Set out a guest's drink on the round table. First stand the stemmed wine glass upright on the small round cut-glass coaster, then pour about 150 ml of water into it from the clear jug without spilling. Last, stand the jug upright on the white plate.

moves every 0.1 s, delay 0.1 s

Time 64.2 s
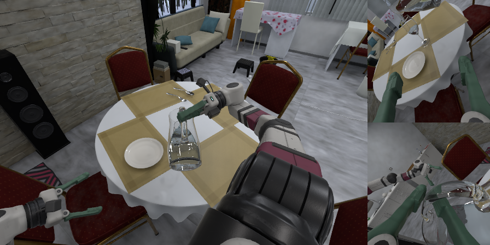C542 R496599364413516454491587548011e560585331 L430637319564545562552534422100e425589238

hold
hold
hold
hold
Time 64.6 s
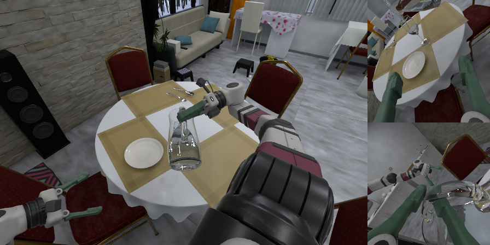C542 R496599364413516454491587548011e560585331 L430637319564545562552534422100e425589238

hold
hold
hold
hold
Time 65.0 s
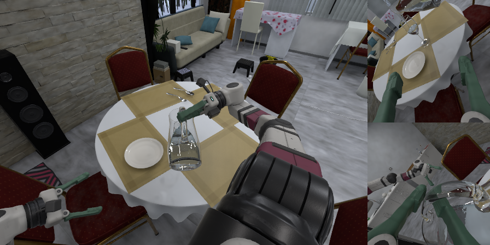C542 R496599364413516454491587548011e560585331 L430637319564545562552534422100e425589238

hold
hold
hold
hold
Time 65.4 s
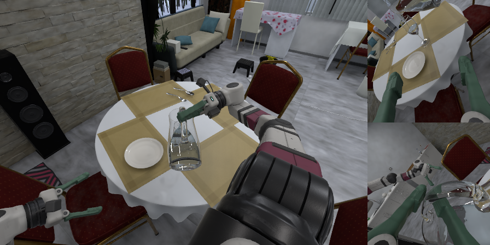C542 R496599364413516454491587548011e560585331 L430637319564545562552534422100e425589238

hold
hold
hold
hold
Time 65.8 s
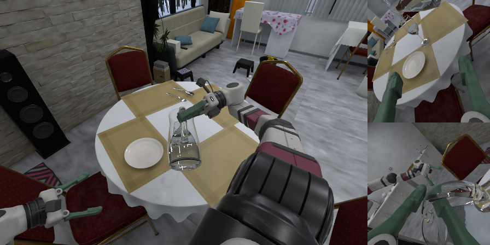C542 R496599364413516454491587548011e560585331 L430637319564545562552534422100e425589238

hold
hold
hold
hold
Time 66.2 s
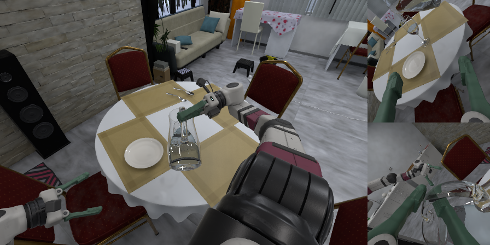C542 R496599364413516454491587548011e560585331 L430637319564545562552534422100e425589238

hold
hold
hold
hold
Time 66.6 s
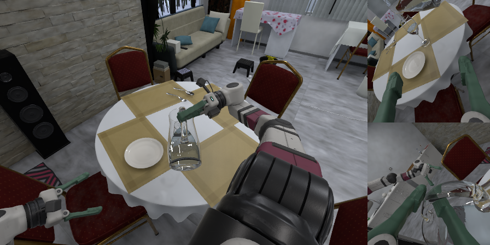C542 R496599364413516454491587548011e560585331 L430637319564545562552534422100e425589238

hold
hold
hold
hold
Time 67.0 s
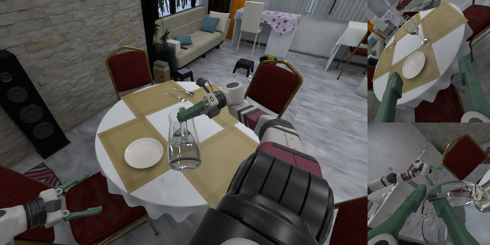C542 R496599364413516454491587548011e560585331 L430637319564545562552534422100e425589238

hold
hold
hold
R500497497
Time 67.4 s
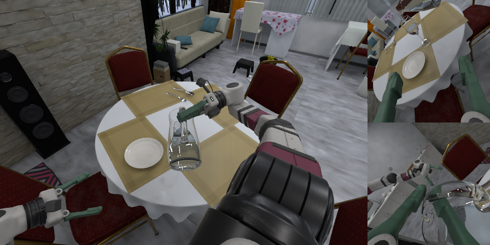C542 R496599364413516454491587548011e560585331 L430637319564545562552534422100e425589238

R501500494502500501500
R501504490506500501500
R502508485511500501500
R503510481513500502500
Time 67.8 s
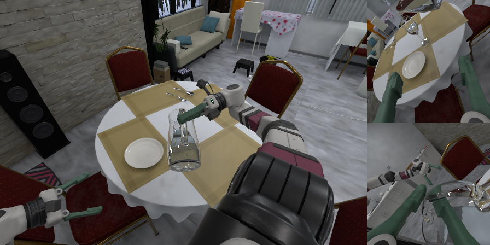C542 R496601361412518456490583554011e565584328 L430637319564545562552534422100e425589238

R503509479513499501500
R503507479512499501500
R502505482509500501500
R501503486506500500500
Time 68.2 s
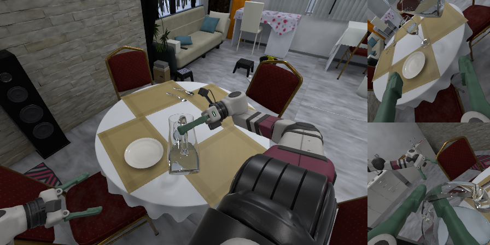C542 R497607354412524460488571570011e574581322 L430637319564545562552534422100e425589239

R501500492
R501497497501499500500
hold
hold
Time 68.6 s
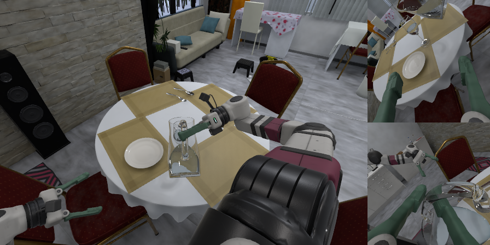C542 R497608351412526460488568572011e575580322 L430637319564545562552534422100e425589239

R500497498501500500500
hold
hold
R501497498
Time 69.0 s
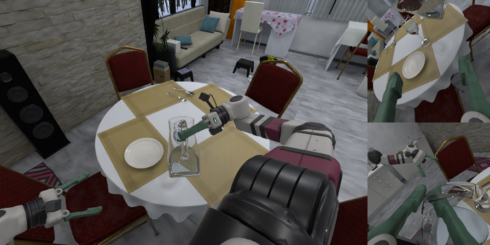C542 R497608351412526460488568572011e575580322 L430637319564545562552534422100e425589239

R501497498501500501500
hold
hold
hold
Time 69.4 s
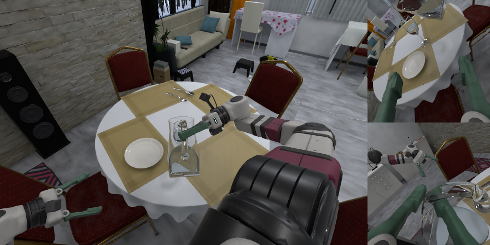C542 R497608351412526461487567573011e575580321 L430637319564545562552534422100e425589238

hold
hold
hold
hold
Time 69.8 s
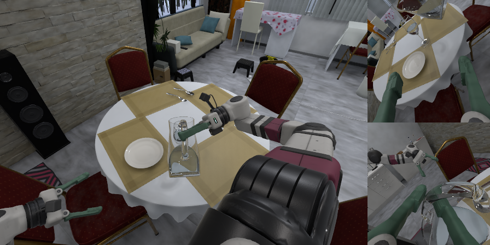C542 R497608351412526461487567573011e575580322 L430637319564545562552534422100e425589239

hold
hold
hold
hold
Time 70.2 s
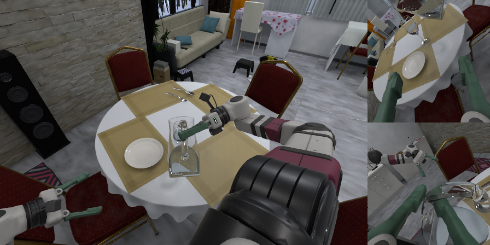C542 R497608351412526461487567573011e575580322 L430637319564545562552534422100e425589239

R496497499502500500500
R492497500504500500500
R486498501506500501500
R480499502507501501500
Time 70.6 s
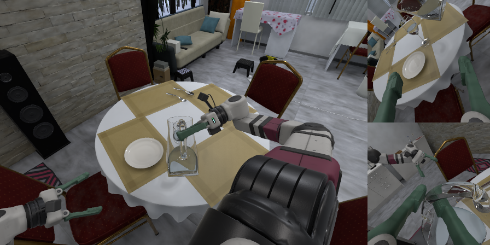C542 R495608352412527461487566574011e574580322 L430637319564545562552534422100e425589239

R475501504509502501500
R471505505512502501500
R467508507514503501500
R466511510515504501500
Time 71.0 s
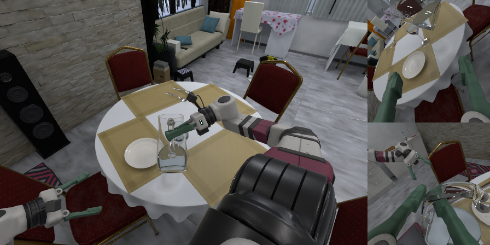C542 R483611354411531468488553584011e567588324 L430637319564545563552534422100e425589239

R468515512516505501500
R470519514516505500500
R472521516516506499500
R474522519516507499500
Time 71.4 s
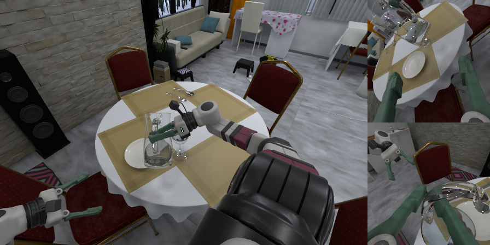C542 R468620360408536482494533594011e555598324 L430637319564545562552534422100e426589238

R476522522515507499500
R477521523515507499500
R476520525514508499500
R476518526513508498500
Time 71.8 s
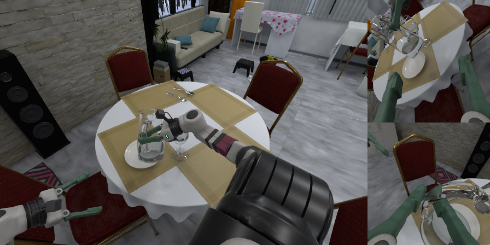C542 R458630369408538496503517599011e545604323 L430637319564545562552534422100e426589238

R477515524511507497500
R479512522510506498500
R483509517508505498500
R487506514507505498500
